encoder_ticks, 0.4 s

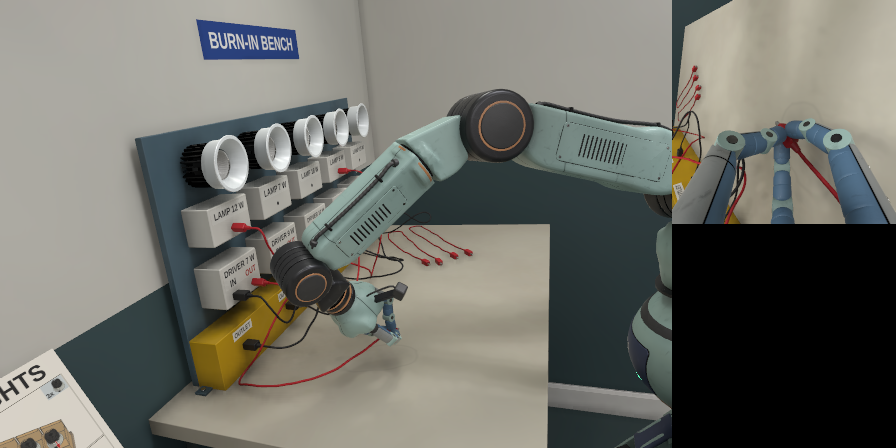R joints -32 54 64 -29 95 -27, 453 175 868, -27 -66 -70, 26 65 -71, 4, tips 0 -6 143, 11 4 145, -12 4 145. Torso joints 230. Base. Camera 180 926 1298, 41 -87 -27, -91 -39 -13
1686,2661,2771,1714,3125,1746,4,0,-6,143,11,4,145,-12,4,145,230,0,0,2048

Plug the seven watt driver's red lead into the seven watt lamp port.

1688,2654,2772,1712,3127,1741,14,0,8,135,-18,-8,123,17,-8,124,229,0,0,2048
